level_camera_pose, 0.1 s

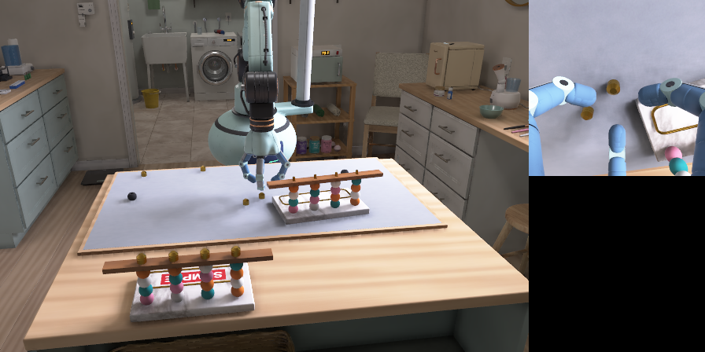R -9 468 1075, 0 100 -1, 80 -1 -59, 45, tips 0 -30 132, 26 16 133, -26 16 133. Base. Camera 516, 0 38 92, 100 1 0
R498617519500600499580499441045t500500500i500500500m500500500 B500500500

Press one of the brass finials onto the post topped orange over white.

R497618519
